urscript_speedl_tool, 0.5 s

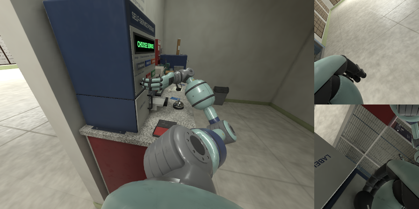R -51 141 503, -98 0 21, -20 9 -97, 35, tips 14 27 124, 21 77 125, 4 77 125, -12 71 122. L -313 14 33, 0 100 0, 98 0 -21, 96, tips 15 12 123, 21 -106 124, 4 -106 125, -13 -107 122. Camera 1309, 1 46 89, 100 -1 0

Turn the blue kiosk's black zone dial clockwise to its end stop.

speedl(in_tool([0.002, -0.001, 0.000, 0.01, 0.00, 0.08]), a=5) # right
rq_move(203) # right
set_thumb([0.003, 0.002, -0.001]) # right
set_index([0.000, 0.000, 0.000]) # right
set_middle([0.000, -0.003, -0.001]) # right
set_ring([0.000, 0.000, 0.000]) # right
speedl(in_tool([0.000, 0.000, 0.000, 0.00, 0.00, 0.00]), a=5) # left
rq_move(0) # left
set_thumb([0.000, 0.000, 0.000]) # left
set_index([0.000, 0.000, 0.000]) # left
set_middle([0.000, 0.000, 0.000]) # left
set_ring([0.000, 0.000, 0.000]) # left
